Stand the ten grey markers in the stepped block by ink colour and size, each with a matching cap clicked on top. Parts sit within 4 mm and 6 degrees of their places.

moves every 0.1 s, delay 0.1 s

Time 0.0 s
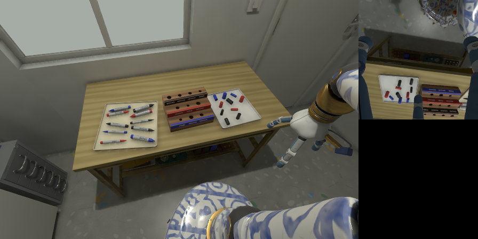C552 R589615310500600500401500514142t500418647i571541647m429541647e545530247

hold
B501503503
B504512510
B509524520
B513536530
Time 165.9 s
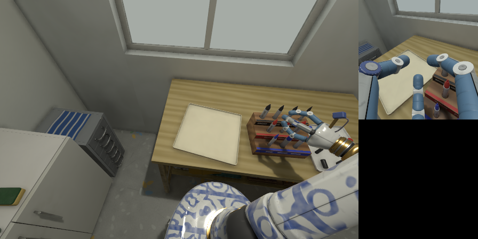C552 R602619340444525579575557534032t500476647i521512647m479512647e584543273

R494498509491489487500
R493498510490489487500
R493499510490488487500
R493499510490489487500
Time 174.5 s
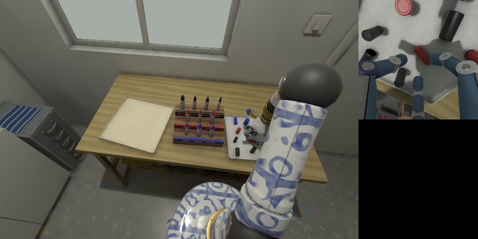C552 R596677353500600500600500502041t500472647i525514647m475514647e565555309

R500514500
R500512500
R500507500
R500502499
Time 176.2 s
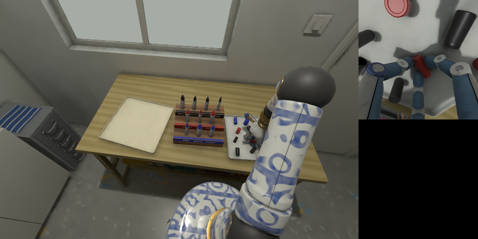C552 R596683353500600500600500502020t500484647i517510647m484509647e566557311

Rt500499499m505498499
Rm506497499
Rm506497499
hold
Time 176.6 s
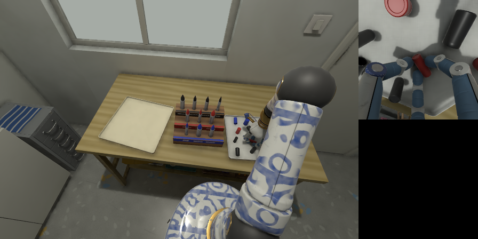C552 R596683353500600500600500502019t500483646i518510647m487506647e566557311

Rm506497499
Rm507497499
Ri496499498m504499498
Rt500503499i492497497m507497496
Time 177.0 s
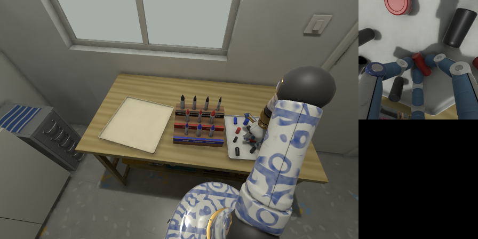C552 R596682353500600500600500502017t500483646i519509647m489505648e566557311

hold
hold
hold
hold
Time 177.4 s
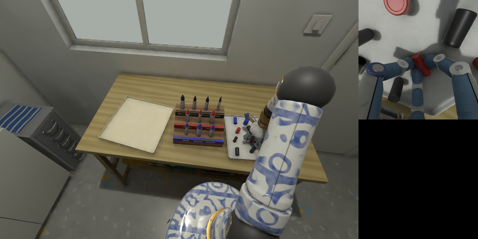C552 R596683353500600500600500502015t500484646i518509647m489504647e566557311

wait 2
R500495500
R500487500
R499475500
R497466500500500502500
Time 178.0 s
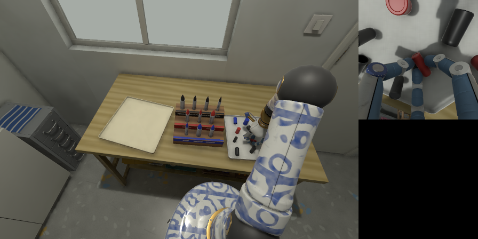C552 R596679353500600500600500502015t500485646i518509647m489504647e564554309

R491458502502499508500
R485454503504498513500
R479452505505497517500
R473453507506496519500
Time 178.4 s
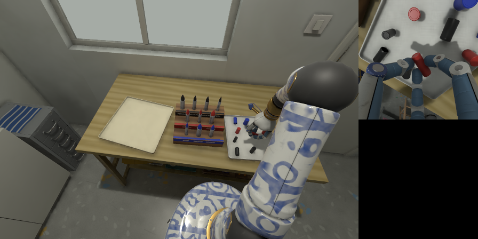C552 R591662354488599504599512504015t500485646i518509647m489504647e565546299

R471452508506496520500
R470453507506496520500
R470455508506496520500
R470460508507496520500
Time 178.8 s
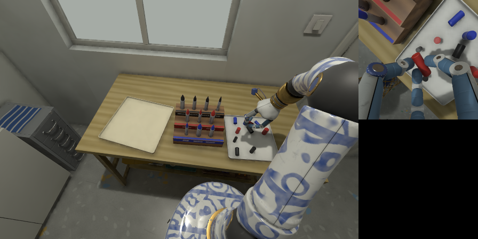C552 R578642357462592511592537511015t500485646i518509647m489504647e566542291

R470469508507496520500
R470480507506496520500
R470491508506496520500
R470498508507497521500
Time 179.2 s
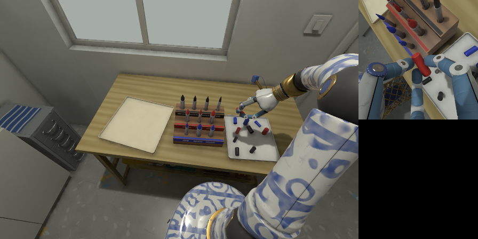C552 R565631360439577516579558520015t500485646i518509647m489504647e568542290

R471501507507497520500
R470501507506497520500
R470501508506496519500
R470502508506496519500
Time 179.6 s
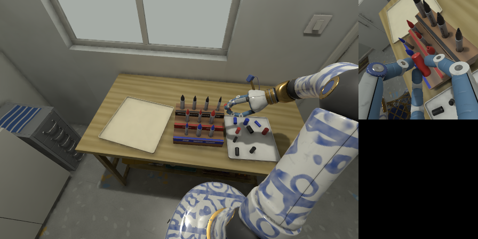C552 R552630363419556519559575530015t500485646i518509647m489504647e574548295

R471502508507497519500
R471502507507497520500
R470502507506497519500
R470503507506497519500
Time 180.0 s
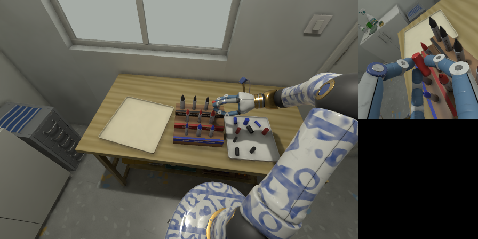C552 R539630367406530518535585540015t500485646i518509647m489504647e580556302

R473504507506497518500
R478506506506497517500
R485506504504498513500
R491505502503499508500
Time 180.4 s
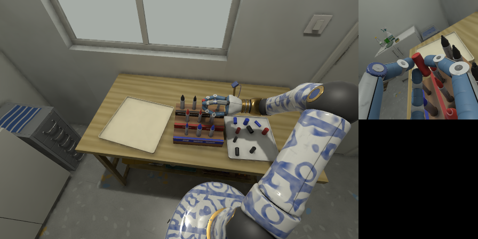C552 R528632370401503515510587549015t500485646i518509647m489504647e585567309

hold
R499501500500500501500
R500500500
hold
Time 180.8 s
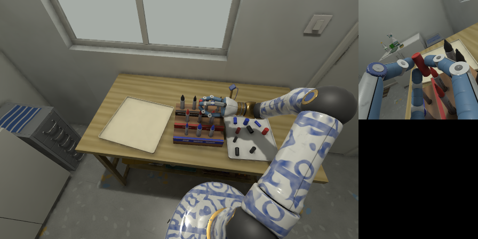C552 R527632370401500515507587550015t500485646i518509647m489504647e586569310

hold
R501502500
R502505500501500500500
R502506500
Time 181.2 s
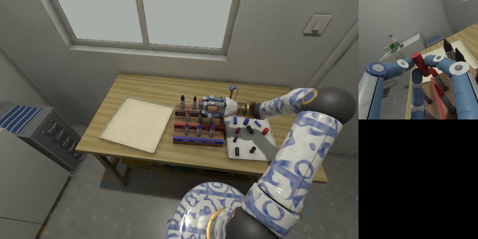C552 R528634370401500515507586550015t500485646i518509647m489504647e586570311

R502506500
R502505500501500499500
R502505501
R502505501
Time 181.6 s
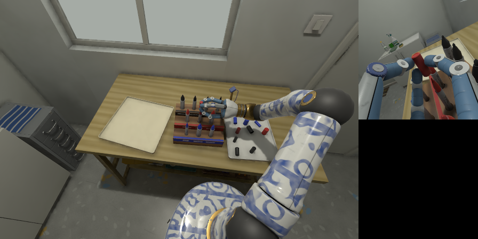C552 R528636370401500515508586551015t500485646i518509647m489504647e587572311

R501506500
R500506500
R500506500501500500500
R500506500
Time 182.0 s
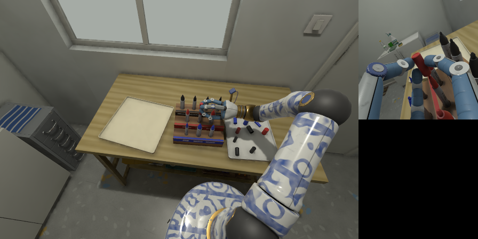C552 R529638370401500515508585551015t500485646i518509647m489504647e588574312

R501506500
R501506500
R500506500
R500506500
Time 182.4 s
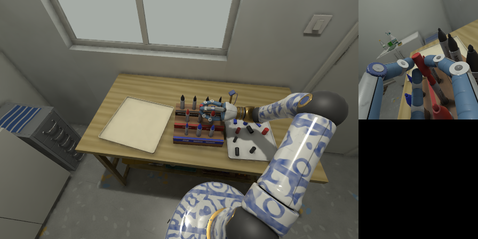C552 R529641370401500515508585552015t500485646i518509647m489504647e588576313

R500505500
R500505500
R500506500
R500506500
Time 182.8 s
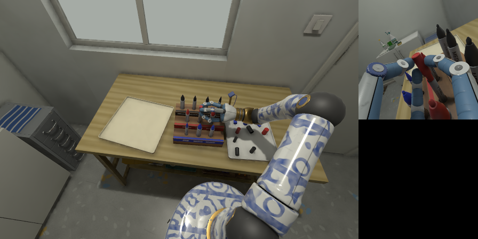C552 R529644370401500515508585552015t500485646i518509647m489504647e589578314

R500506499
R500506499
R500506500
R500505500
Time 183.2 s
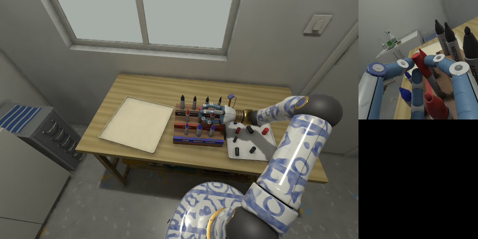C552 R529646370401500515508585552015t500485646i518508647m489504647e589579315

R500505500
R500506500
R500507500m505500498
R500498500m504502499
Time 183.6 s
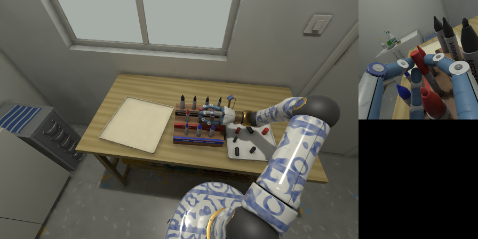C552 R529648370401500515507585552013t500485646i519507647m492500645e589581316

Rm502504500
hold
Ri493497497m504503499
Ri493496497
